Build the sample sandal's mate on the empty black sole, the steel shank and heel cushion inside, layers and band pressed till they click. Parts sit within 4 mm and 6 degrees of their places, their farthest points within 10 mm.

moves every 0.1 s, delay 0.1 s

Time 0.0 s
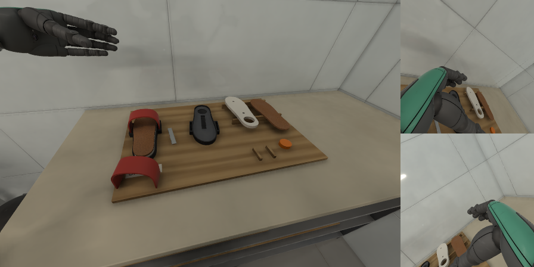C541 R616518295431526567563477574096t515488623i521606624m504606625r487607622l472604602e608579199 L453513337597523506507497400096t515512623i521394624m504394625r487393622l472396602e402571261 E495525

hold
B500500505
B499499517
B497499533
B495498549
B494498562
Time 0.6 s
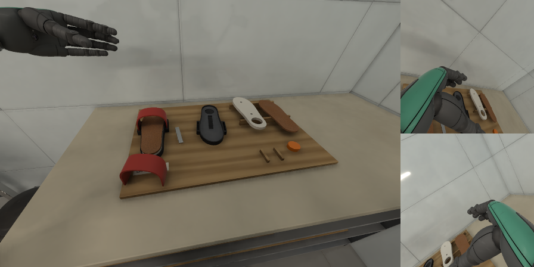C541 R616518295431526567564477574096t515488623i521606624m504606625r487607622l472604602e607579198 L453513337597524506507496400096t515512623i521394624m504394625r487393622l472396602e402571261 E495525

R499499499 B494497570
B494497574
B494497572
B495498567
L500499499 B495498556
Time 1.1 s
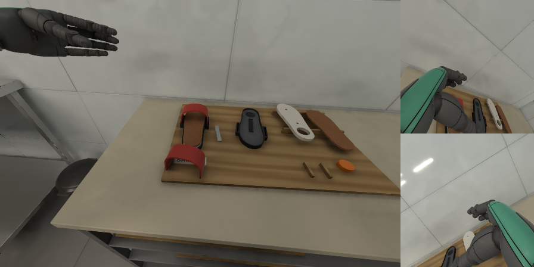C541 R616518295431526567563477574096t515488623i521606624m504606625r487607622l472604602e608579199 L453513338597523506507497400096t515512623i521394624m504394625r487393622l472396602e402571261 E495525

B496499543
B498499526
hold
hold
hold
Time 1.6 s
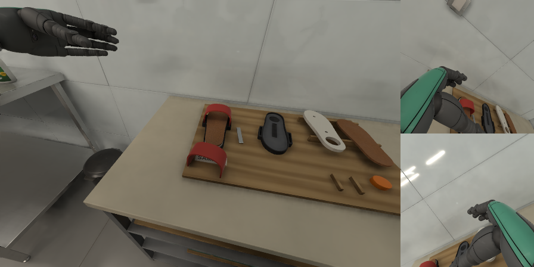C541 R616518295431526567563477574096t515488623i521606624m504606625r487607622l472604602e608579198 L453513337597523506507496400096t515512623i521394624m504394625r487393622l472396602e402571261 E495525

hold
hold
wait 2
E494499
E473496
E442491
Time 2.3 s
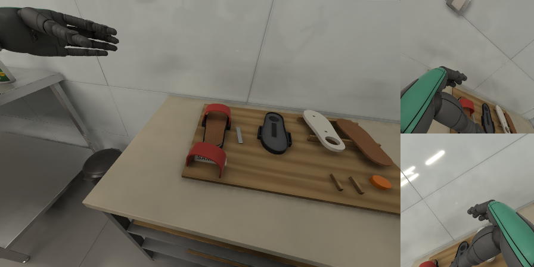C541 R615518296430526567563477574096t515488623i521606624m504606625r487607622l472604602e608579199 L452513337597523507508496400096t515512623i521394624m504394625r487393622l472396602e401571260 E494525

E415487
E405485
E419487
hold
hold
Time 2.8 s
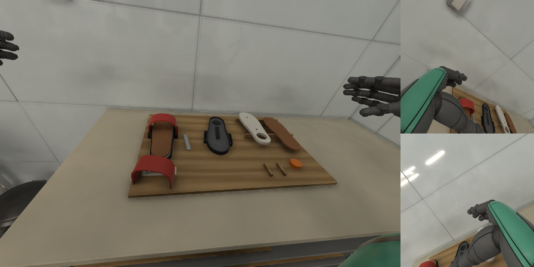C535 R582520333411526536531477592096t515488623i521606624m504606625r487607622l472604602e611581241 L416514310588523542544496410096t515512623i521394624m504394625r487393622l472396602e397572220 E472522

hold
hold
hold
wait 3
Ri498500500m500487500r500495501
Ri496500500m500461491r500472499l501485506
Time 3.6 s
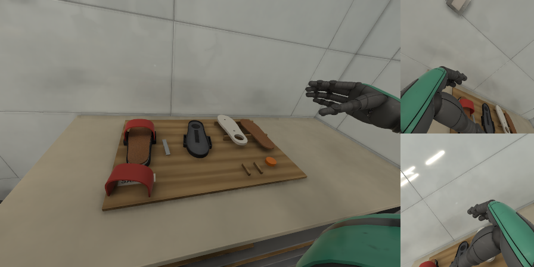C534 R576520337409526531526477594096t515488623i521606624m504606625r487607622l472604602e610581246 L411515306585523547549496413096t515512623i521394624m504394625r487393622l472396602e398573214 E469521

Ri495500500m501444468r501441477l505454502
Rm502456454r502443452l507438477
Ri498500500m502480462r504469449l505456453
Rm501495481l502485461
Rl501500480
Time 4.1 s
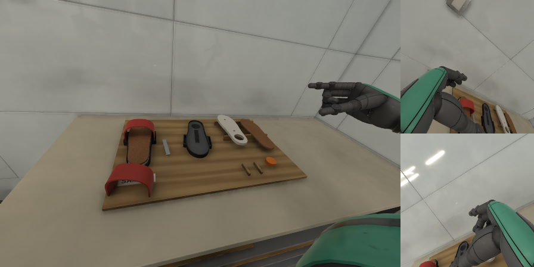C534 R576520337409526531526477594072t515488623i516605624m506544578r490540572l478538571e610581246 L411515306585523547549497413096t515512623i521394624m504394625r487393622l472396602e398573214 E469521

Rm500500498
Re498503504
Rr500501499l500500499e491511515
Re485517526
Re481518531
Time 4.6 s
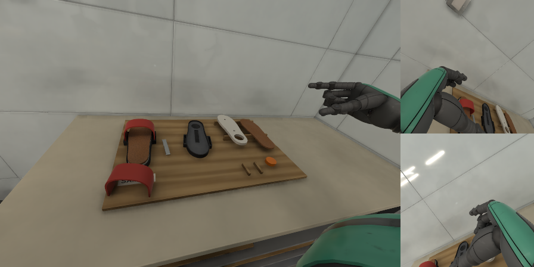C534 R576521337409526531526477594072t515488623i515606624m506544574r490540566l479539560e607585252 L411515306585523547549497413096t515512623i521394624m504394625r487393622l472396602e398573215 E469521

Re480516532
Re479514533
Re478512533
Re478509534
Re477506534
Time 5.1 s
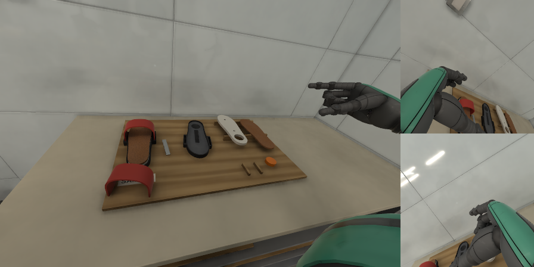C534 R576521337409526531526477594072t515488623i515606624m506544574r490540566l479539560e596592268 L411515306585523547549496413096t515512623i521394624m504394625r487393622l472396602e398573214 E469521

Re476504534
R501499500e475501533
Re474498533
Re473496533
Re473494532
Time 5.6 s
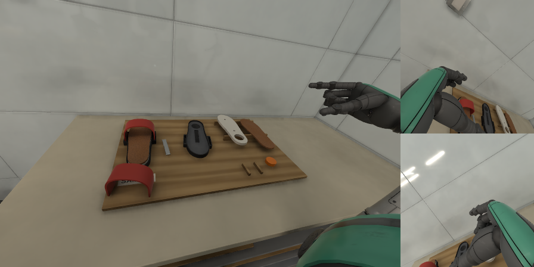C534 R576521337409526531526478594072t515488623i515606624m506544574r490540566l479539560e585592283 L411515306585523547549497413096t515512623i521394624m504394625r487393622l472396602e398573215 E469521

R499501502
hold
hold
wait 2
L500499501
R500494499e503494496 L500493500e500492497
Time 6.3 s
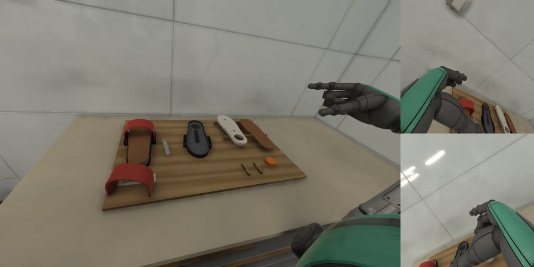C534 R576521337409526531526477594072t515488623i515606624m506544574r490540566l479539560e585593283 L411515306585523547549497413096t515512623i521394624m504394625r487393622l472396602e397573215 E469521

R501485498e506486490 L501483499e500481494
R501475497e508477487 L501473497501500501500e501471492
R502471497e508474487 L502470497e502468493
R501473499e507474488 L500473499e503469493
R499477502e505476488 L499478501e504472494
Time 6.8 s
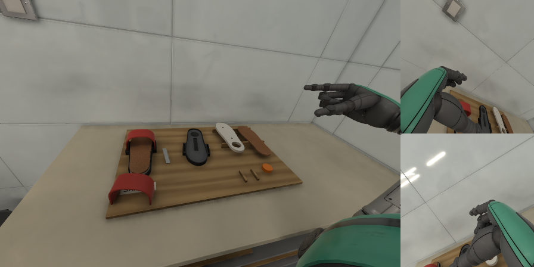C532 R574521341408526531525477594072t515488623i515606624m506544574r490540566l479539560e586592283 L409514309585524547549498413096t515512623i521394624m504394625r487393622l472396602e396570216 E469521

R498483503e502480486 L498485503e506476493
R498490502e500485485 L498492503499500499500e506482493
R499497501e500493489 L498499502
R500501501
L500502501
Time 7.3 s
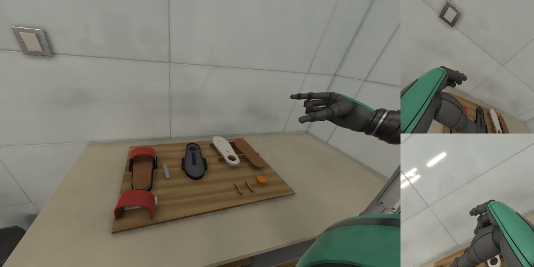C530 R570526347408526530525477594072t515488623i515606624m506544574r490540566l479539560e583597283 L405520314585523547549497413096t515512623i521394624m504394625r487393622l472396602e395574217 E469521

hold
hold
R494502501499502498500t500502501i500498501
R486505505498504495500t500507502i500493502
R475510512496508492500t500512501i500488501
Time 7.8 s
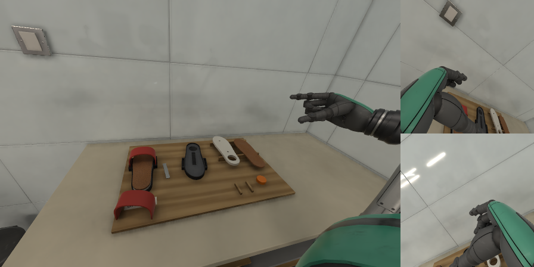C530 R569527348409528532526478594070t515489623i515604624m506544574r490540566l479539560e584597282 L406520314585523547549496413096t515512623i521394624m504394625r487393622l472396602e395573217 E469521

R468513518494510489500t500513500i500489500
R462514526493512487500t500509500i500492498
R459513533493512487500i500491489
R455513535493512488500i500488482
R452513533492512489500t500500497i501490485
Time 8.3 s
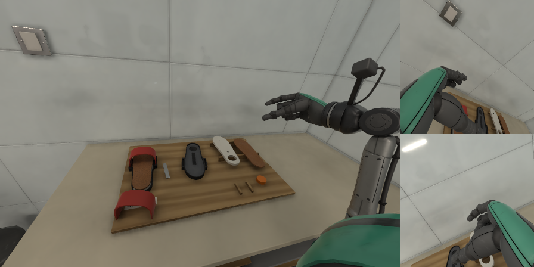C530 R552534360424549542538482590044t515504626i515583619m506544574r490540566l479539560e591592283 L406520314585523547549496413096t515512623i521394624m504394625r487393622l472396602e395573217 E469521

R448513526492511490500t500505492i501491493
R445514519493510490500t500511484i501490499
R445517510493510491500t501510484i501495500
R449520502492510492500t501509490i501496500e494461538
R452524494491510492500t501509496i500498500e475476538
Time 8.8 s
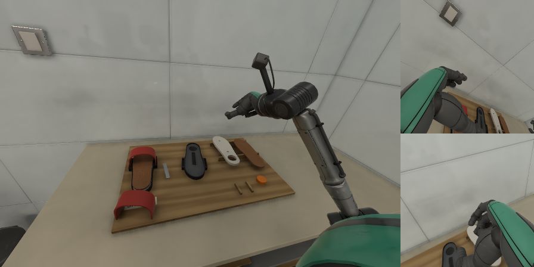C530 R526543371442567547552485584026t516516609i517570608m506544574r490540566l479539560e596572300 L406520314585523547549496413096t515512623i521394624m504394625r487393622l472396602e395573217 E469521

R453527487491511491500t500506499e458492537
R460525486492509492500t500503499i501494498m500500499r500500499l500500498e456500529
R471521487493507493500i500499500m500499500r500500501l500500499
R479517490494505495500t501503500i500501500m500500501r500500501e474499513
R479515489495504495500t500505499i500497499m500500499r500500499e488478516
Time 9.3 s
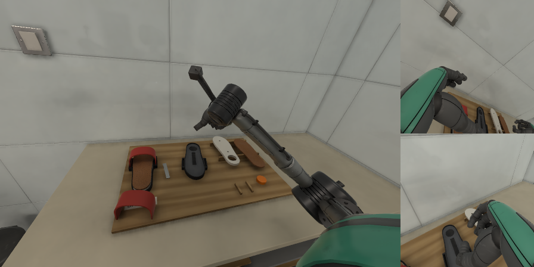C530 R507555365460580545563489577016t516523606i518566607m506543574r490540566l478539559e578570313 L406520314585523547549496413096t515512623i521394624m504394625r487393622l472396602e395573217 E469521

R479516490494505495500t500501500i500501500m500501500r499500500e499453520
R481519493493507495500t501501500r500499500e499441520
R481520497491508495500t500500501m500500501r500500501l501500501e490445517
R479521498491508495500e480454515
R473526499489509494500e464461514
